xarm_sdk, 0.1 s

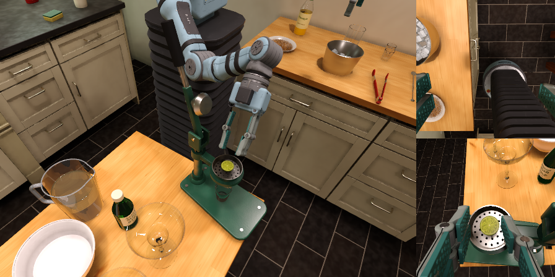R 490 -519 236, 12 -69 -71, -99 0 -16, 39. L 551 212 354, 0 0 -100, 0 -100 0, 120. Camera 644 -900 702, -34 58 -74, 83 56 5
right.set_servo_cartesian([490.4, -519.0, 236.4, -167.1, -43.2, -98.7])
right.set_gripper_position(277)
left.set_servo_cartesian([551.2, 212.0, 354.1, -179.9, 0.2, 0.0])
left.set_gripper_position(850)

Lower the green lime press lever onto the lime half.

right.set_servo_cartesian([483.1, -505.7, 251.4, -162.2, -51.5, -104.4])
right.set_gripper_position(443)
left.set_servo_cartesian([551.4, 212.0, 354.2, -180.0, 0.1, 0.0])
